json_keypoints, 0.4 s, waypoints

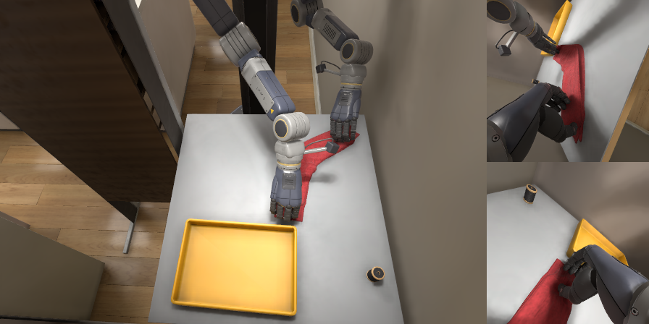R 632 90 19, 5 0 -100, 100 -8 5, 29, tips 15 23 124, 21 67 125, 4 66 125, -13 67 121, -27 69 109. L 381 270 16, 22 27 -94, -86 51 -6, 40, tips 14 -22 123, 20 -80 124, 4 -74 125, -12 -74 122, -28 -76 109. Base. Camera 935 10 794, -50 -6 -86, -1 100 -6
{"right": {"points": [625.7, 90.1, 138.5, 608.0, 91.9, 17.3, 656.5, 87.9, 20.0], "thumb": [15.2, 22.8, 123.5], "index": [21.1, 66.7, 125.3], "middle": [4.1, 66.4, 124.9], "ring": [-12.7, 67.0, 121.4], "little": [-27.3, 68.7, 109.2]}, "left": {"points": [354.1, 238.0, 129.1, 354.9, 285.1, 14.7, 406.2, 254.6, 18.2], "thumb": [13.9, -21.8, 123.4], "index": [19.8, -79.6, 123.9], "middle": [3.7, -73.6, 125.4], "ring": [-12.1, -73.7, 121.8], "little": [-27.8, -76.0, 109.4]}, "base": [0.0, 0.0, 0.000]}

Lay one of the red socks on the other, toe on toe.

{"right": {"points": [625.6, 90.7, 137.5, 622.2, 91.3, 17.1, 642.1, 89.6, 18.2], "thumb": [17.4, 49.9, 116.4], "index": [20.1, 57.8, 121.9], "middle": [4.1, 61.1, 123.0], "ring": [-12.6, 63.9, 121.4], "little": [-27.3, 66.3, 109.2]}, "left": {"points": [354.3, 238.5, 125.6, 359.4, 281.3, 11.2, 399.1, 257.7, 13.5], "thumb": [15.7, -35.3, 121.1], "index": [21.0, -73.4, 124.7], "middle": [3.7, -69.5, 124.4], "ring": [-12.1, -71.7, 121.8], "little": [-27.8, -73.0, 109.4]}, "base": [-0.6, 0.0, 0.000]}
